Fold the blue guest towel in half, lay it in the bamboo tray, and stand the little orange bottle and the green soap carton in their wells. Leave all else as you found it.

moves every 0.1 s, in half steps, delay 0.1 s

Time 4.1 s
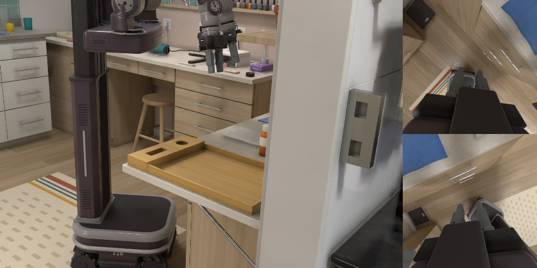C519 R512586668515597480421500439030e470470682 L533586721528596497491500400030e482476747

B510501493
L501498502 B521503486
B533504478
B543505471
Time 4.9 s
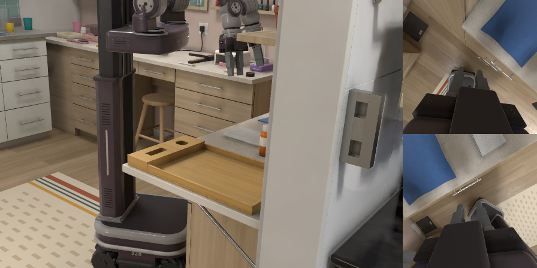C519 R531586655512597479413500450030e489470676 L560586705527596494477500403030e509476739

B558506461
B555505463
B549505466
B541505472
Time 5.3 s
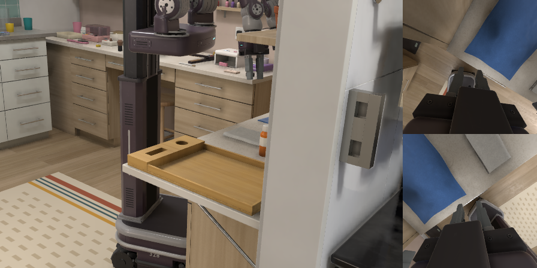C519 R547587643509597477408500461030e507470668 L581586689526596491466500406030e535476728

B531504479
B521502486
B510501493
hold
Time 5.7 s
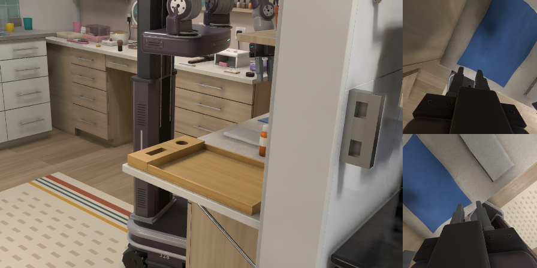C519 R554587636508597477406500466030e517470663 L591586679525596489461500408030e548475721

hold
hold
hold
hold
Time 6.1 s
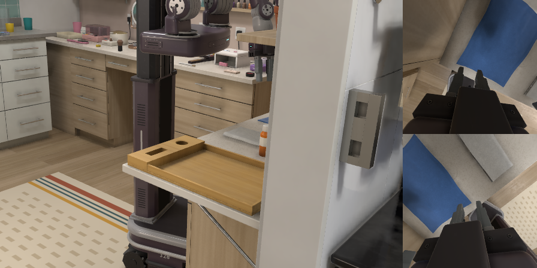C519 R553586636508597477406500466030e517470662 L590586680526596489461500408030e549475721

hold
hold
hold
hold
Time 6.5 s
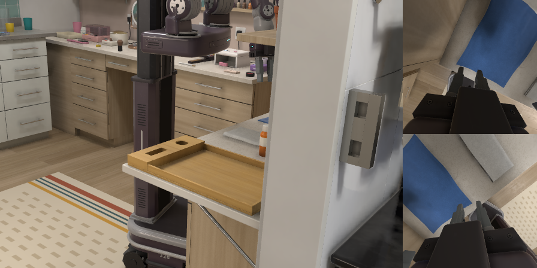C519 R553586636508597477406500466030e518470662 L590586680526596489461500408030e549476720

R525520491493502497500 L522518486498502497500
R553540479488502496500 L548540470496506493500
R567552472485502495500 L561552462496508490500
R573554469482502494500 L567556456495508489500
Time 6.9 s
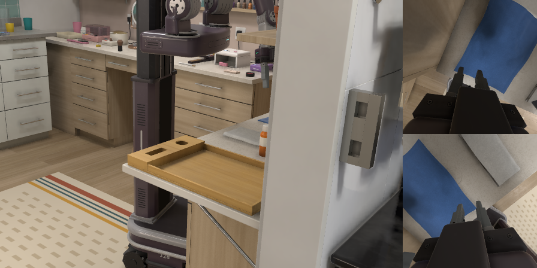C519 R561593633509595471406499467030e522476662 L597592675528595487458500409030e552481718

R572554472481502493500 L567554456493508488500
R570552473482502490500 L564552460492508486500
R563550472483502492500 L559552463494508487500
R554550473484502493500 L552550465495508489500
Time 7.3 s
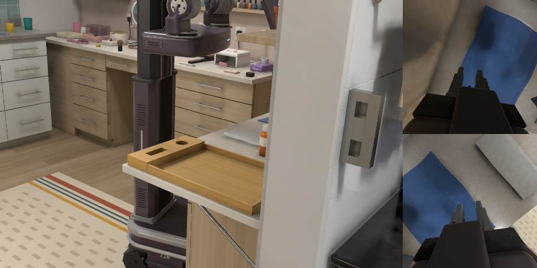C519 R576605626512591459405499470030e532493661 L611605666534592481453500412030e560497712

R541548475 L542548474
R523546476 L533546482
R512538481498498497500 L521540489
R507528484 L514530492
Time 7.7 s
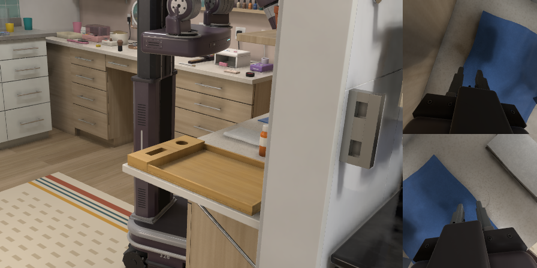C519 R584616620513588455404499470030e538507659 L620616660537591479450500413030e565512709

R502514492 L505514497
L501504502
hold
hold
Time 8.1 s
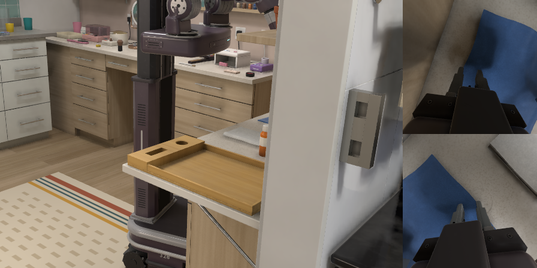C519 R584619618514588454405500470030e539512658 L621620659537590479450500413030e566517708

hold
hold
R498498504 L497498502
R498496504
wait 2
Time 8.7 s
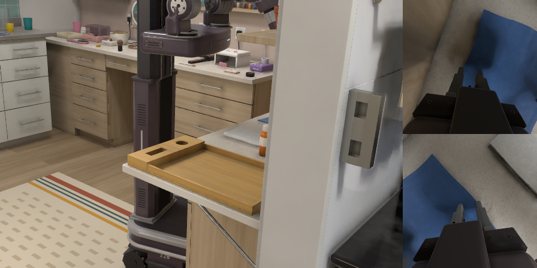C519 R584619618514588454405500470030e539512658 L621620659537590479450500413030e566517708

hold
R498500501 L500502500
R500504500 L502508499
R501508497 L503514498
R501508497 L505514497
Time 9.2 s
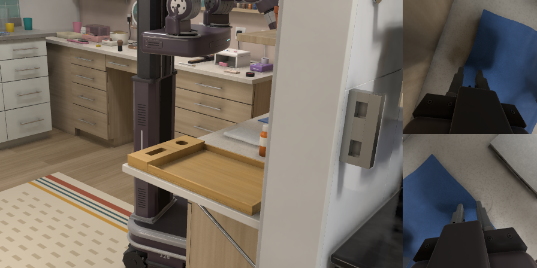C519 R585620618514588454405500470030e539512658 L621621659537590479450500413030e567519708

R501506497 L503512498
R499504498 L503506501
L501502502
R500502500 L499504503
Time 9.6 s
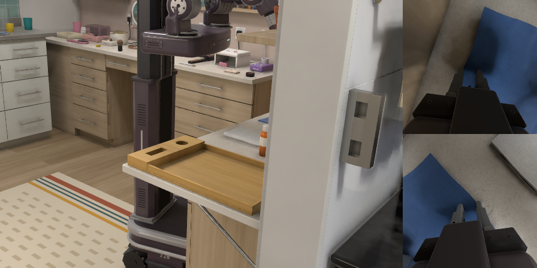C519 R585622617514588454405500470030e539514657 L623623658537590479450500413030e567522708

hold
hold
R500502500500500500492 L500504500500500500492
R503502501 L499504498
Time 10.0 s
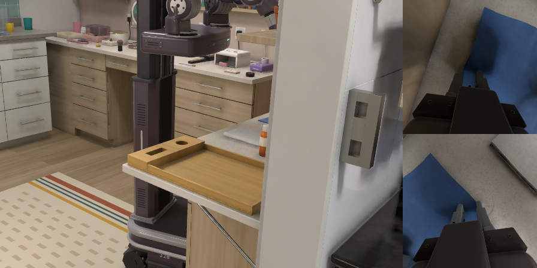C519 R585622617514588454405500470030e539514657 L623623658537590479450500413030e567523708

R503502501500500500494 L496504498500500500490
R504502502 L496504498500500500494
R504504502500500500494 L496504498500500500496
R504504502 L495504496
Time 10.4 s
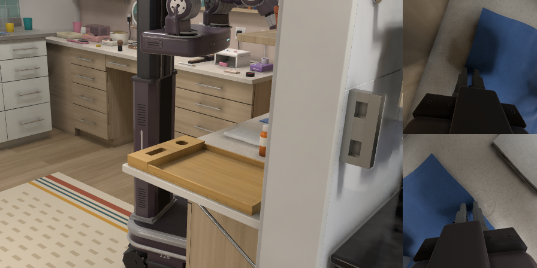C519 R586622617514588454405500470016e540515657 L623624657538590478450500413016e567523707

R504502502500500500497 L495504496500500500496
R504504502 L496504498
R504504502500500500495 L496506498500500500495
R506502501 L493506497
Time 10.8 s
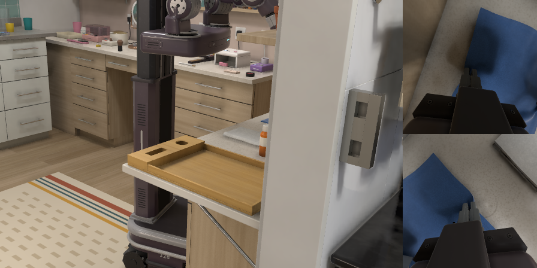C519 R587622617514588454405500470006e540515657 L622624656538590478450500413006e567524707

R504502502 L494504499
hold
hold
R494484509 L491484508
